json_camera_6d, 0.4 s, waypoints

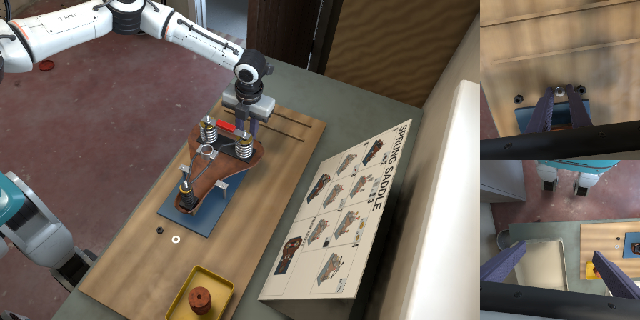R -396 143 479, -2 58 81, 61 -64 47, 128. L 18 -63 1082, -2 58 81, 89 38 -25, 26. Base. Camera 870, 2 -58 -81
{"right": {"position": [-0.396, 0.143, 0.479], "rotation": [-0.791, -0.507, 0.342, 0.611, -0.636, 0.471], "gripper": 0.128}, "left": {"position": [0.018, -0.063, 1.082], "rotation": [0.451, -0.720, 0.527, 0.892, 0.378, -0.248], "gripper": 0.026}, "base": [0.000, 0.000, 0.000]}

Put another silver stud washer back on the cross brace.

{"right": {"position": [-0.395, 0.143, 0.479], "rotation": [-0.791, -0.507, 0.342, 0.611, -0.636, 0.471], "gripper": 0.128}, "left": {"position": [0.018, -0.063, 1.083], "rotation": [0.455, -0.718, 0.527, 0.890, 0.380, -0.250], "gripper": 0.012}, "base": [0.000, 0.000, 0.000]}
